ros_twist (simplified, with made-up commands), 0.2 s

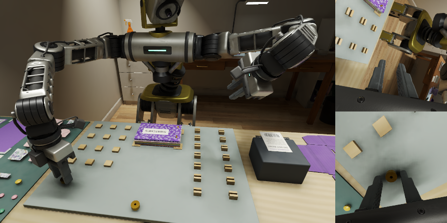R 580 -179 33, 0 0 -100, 32 95 0, 34. L 336 283 207, -58 -39 -72, -71 -19 68, 22. Base. Camera 896 184 445, -85 -16 -49, -17 98 -2

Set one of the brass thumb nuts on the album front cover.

right_twist: {linear: {x: 0.000, y: -0.001, z: -0.028}, angular: {x: 0.00, y: 0.00, z: -0.23}}
right_gripper: {position: 0.034}
left_twist: {linear: {x: 0.000, y: 0.000, z: 0.000}, angular: {x: 0.00, y: 0.00, z: 0.00}}
left_gripper: {position: 0.022}
cmd_vel: {linear: {x: 0.000, y: 0.000}, angular: {z: 0.00}}
